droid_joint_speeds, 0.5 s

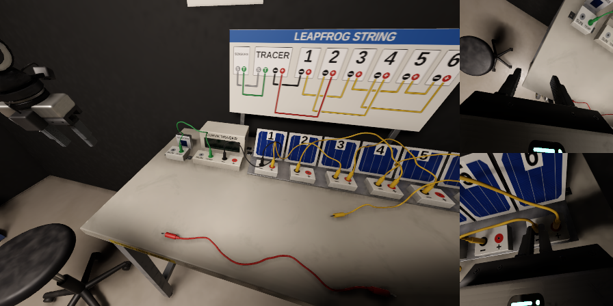R joints 105 86 -136 50 151 -31 -54, 419 -749 51, 69 -19 -70, -26 -97 0, 11. L joints 128 69 -116 97 98 -85 25, 471 390 220, 26 0 -97, 0 -100 0, 60. Torso joints 432. Base. Head 0 37. Camera 127 0 439, 80 0 -60, 0 -100 0

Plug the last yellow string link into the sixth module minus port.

[0.04, 0.03, 0.01, 0.03, -0.09, -0.01, 0.05, 0.73, 0.00, 0.00, 0.00, 0.00, 0.00, 0.00, 0.00, 0.46, 0.000, 0.000, 0.000, 0.000, 0.00, 0.00]
